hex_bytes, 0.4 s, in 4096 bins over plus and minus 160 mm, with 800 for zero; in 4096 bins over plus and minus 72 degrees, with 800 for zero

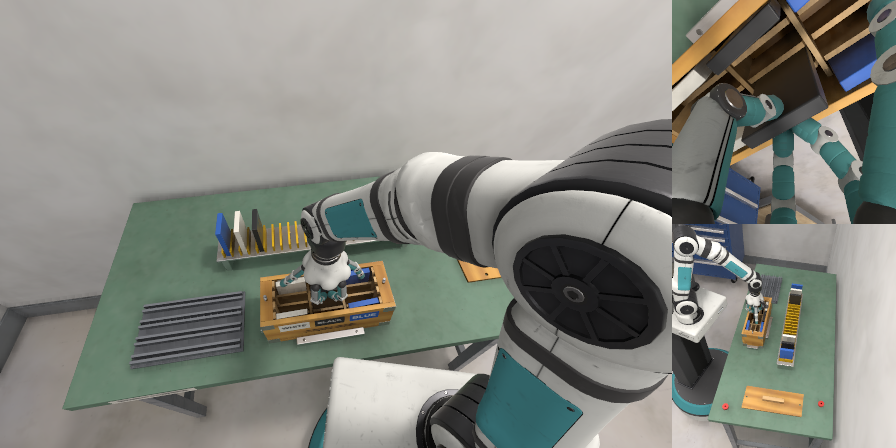R -21 660 317, -2 100 -5, 16 -4 -99, 12, tips 0 -15 145, 89 -29 145, 9 10 144, -9 11 144, -99 -32 140. Base. Camera 826, 0 79 62, 100 0 0

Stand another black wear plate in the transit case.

7FF7EB9BC800800800FFF800800800800800800800800800800800800800800800800800800
